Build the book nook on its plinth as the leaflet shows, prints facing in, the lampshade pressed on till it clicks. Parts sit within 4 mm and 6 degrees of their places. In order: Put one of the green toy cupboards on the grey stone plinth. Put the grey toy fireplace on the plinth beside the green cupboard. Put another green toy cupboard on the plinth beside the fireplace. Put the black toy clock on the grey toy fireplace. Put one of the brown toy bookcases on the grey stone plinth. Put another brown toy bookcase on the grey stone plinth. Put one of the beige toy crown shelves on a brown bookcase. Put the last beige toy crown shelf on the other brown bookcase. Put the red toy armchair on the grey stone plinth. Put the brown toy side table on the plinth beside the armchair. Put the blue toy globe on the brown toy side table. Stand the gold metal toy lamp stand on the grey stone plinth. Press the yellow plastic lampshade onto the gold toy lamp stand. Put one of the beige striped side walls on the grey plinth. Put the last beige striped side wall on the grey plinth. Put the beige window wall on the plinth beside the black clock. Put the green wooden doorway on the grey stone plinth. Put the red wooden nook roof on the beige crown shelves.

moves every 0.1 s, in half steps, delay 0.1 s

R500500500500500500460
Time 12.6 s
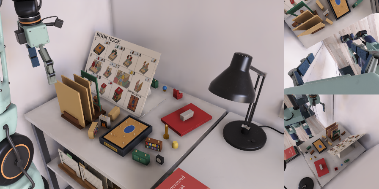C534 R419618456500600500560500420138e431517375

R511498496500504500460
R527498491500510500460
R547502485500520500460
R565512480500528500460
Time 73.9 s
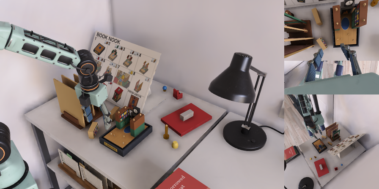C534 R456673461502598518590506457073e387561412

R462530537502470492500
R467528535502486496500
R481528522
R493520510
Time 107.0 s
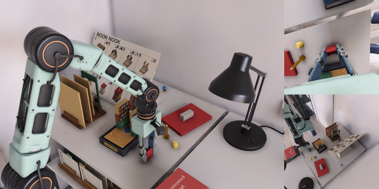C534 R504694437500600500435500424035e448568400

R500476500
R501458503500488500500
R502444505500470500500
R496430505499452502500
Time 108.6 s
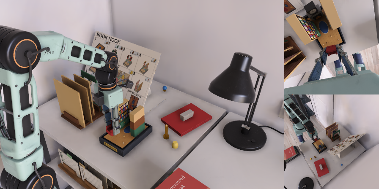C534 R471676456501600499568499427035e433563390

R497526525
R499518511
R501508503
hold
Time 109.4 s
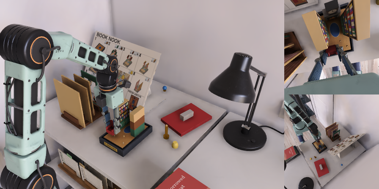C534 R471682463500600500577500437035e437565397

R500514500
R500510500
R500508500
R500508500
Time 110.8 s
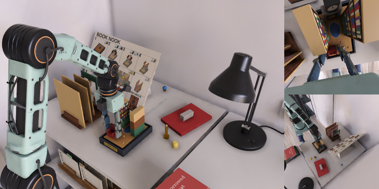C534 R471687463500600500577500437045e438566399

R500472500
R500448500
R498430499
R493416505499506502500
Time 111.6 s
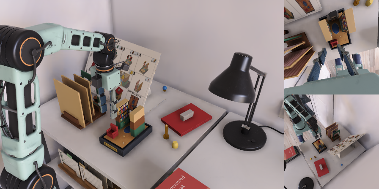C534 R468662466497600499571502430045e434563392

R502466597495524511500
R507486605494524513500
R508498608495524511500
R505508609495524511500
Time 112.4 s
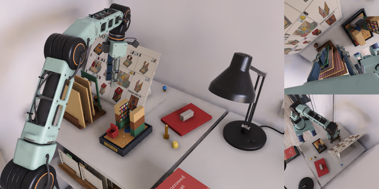C534 R468655509480598494542503410045e449586432

R451562579493524510500
R439568562494520508500
R434570546497512507500
R438570532
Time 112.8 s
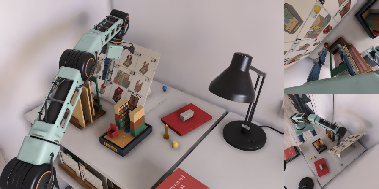C534 R458667526473596492527500404045e450606448

R447560519
R462550510
R480538506
R490526502
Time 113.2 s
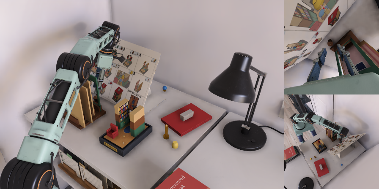C534 R447680531471595492525499403045e446609451

hold
hold
hold
R502500501
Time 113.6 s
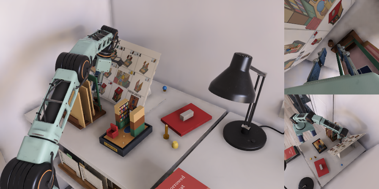C534 R445683531471595492525500403045e445609451

hold
hold
R500512500
R500522500
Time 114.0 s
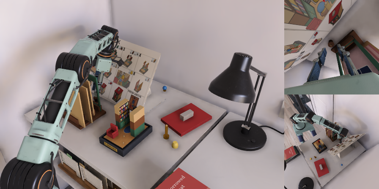C534 R446683531471595493525500403045e445609451

R500530500
R500530500
R500526500
R499516502
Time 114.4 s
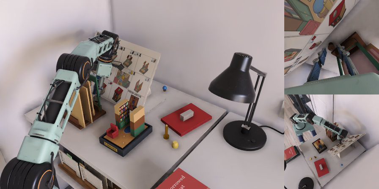C534 R445690531471595492525500403045e446610452

R500508500
hold
R500500500
hold
R500500500500500500460
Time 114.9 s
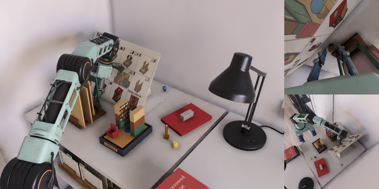C534 R445691531471595492525500403045e446611452

R500500500500500500460
R500500500500500500460
R500500500500500500465
hold
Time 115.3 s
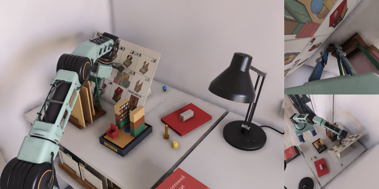C534 R445691531471595492525500403027e446611452

hold
R500496500
R500484500
R503468499
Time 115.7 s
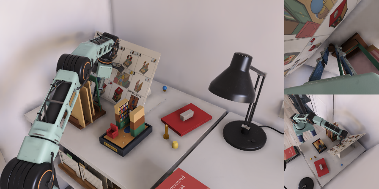C534 R445691531471595492525500403026e446611452

R518454495
R538448490498502499500
R559444475
R569442462499502502500
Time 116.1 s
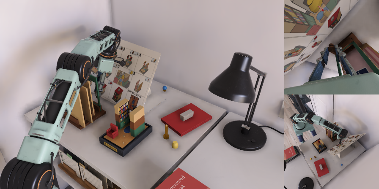C534 R449682530471595492525500403026e447609451

R572438448
R563440439500504500500
R556438434
R549436430498502499500
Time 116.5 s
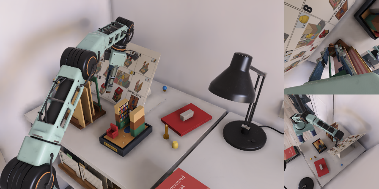C534 R464669520470595493522500403026e453599442

R543438425
R537438422498502499500
R534440421
R534440416498502499500
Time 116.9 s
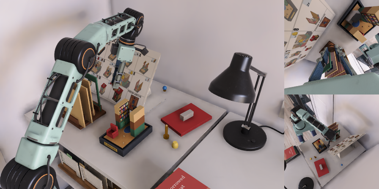C534 R474656504471595494521500402026e454587430

R530446415497504501500
R527450411
R525460406
R523476402498502499500
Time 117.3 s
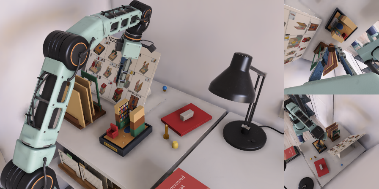C534 R480644485470595494518500402026e453576416

R515512409
R507550421498502499500
R501580443497502501500
R496594462500502500500
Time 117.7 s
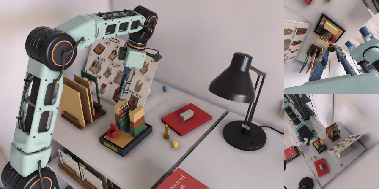C534 R483646465470595495517500401026e448569403

R493600481500502500500
R494598488
R498586495500502500500
R499570497
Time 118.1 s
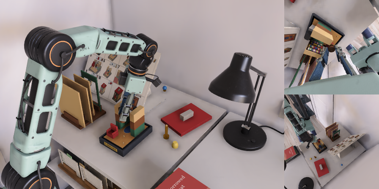C534 R482667460469595495515500401026e449569402

R500548500
R500534500501500498500
R500516500
R498506499
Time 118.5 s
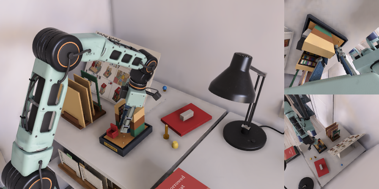C534 R482679459469595495515500401026e452571405

hold
hold
R500504500
R500510500
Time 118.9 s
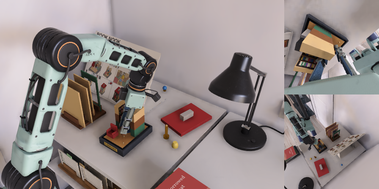C534 R482679459470595495515500401026e451571405

R500514500
R500512500
R500510500
R500508500
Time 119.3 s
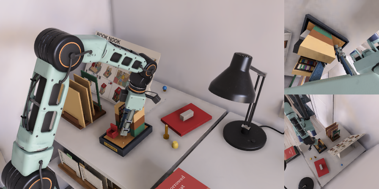C534 R482682459470595495515500401026e452572406

R500508500
R500508500
R500506500
hold
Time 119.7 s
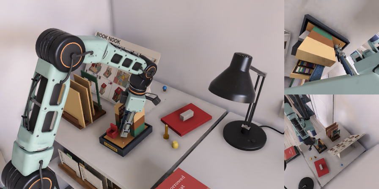C534 R482684459470595495515500401026e453572407

hold
R500502500500500500510
hold
R500500500
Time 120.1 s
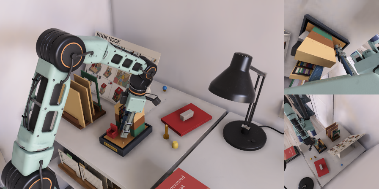C534 R482684459470595495515500401033e453572407

hold
R500488500
R500470500
R500448500
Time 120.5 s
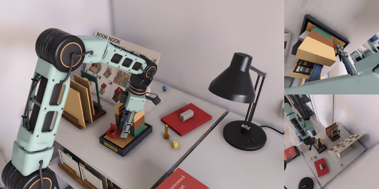C534 R482682459470595495515500401037e453572406

R504430502
R511416510
R523406518
R538408527503508499500
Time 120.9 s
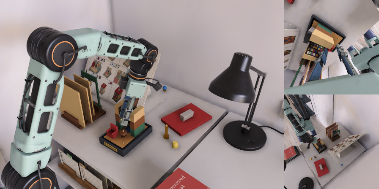C534 R484666460470595496515500401037e449569403

R552414536509522500500
R564428542512534499500
R577440548512542499500
R585458550512544503500
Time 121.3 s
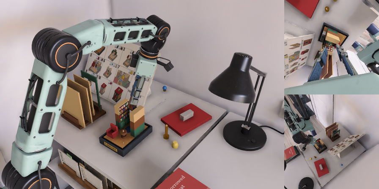C534 R496648468472596507497506400037e452570403

R597474549513546504500
R602500538513544506500
R600526528513546506500
R586552528514544509500
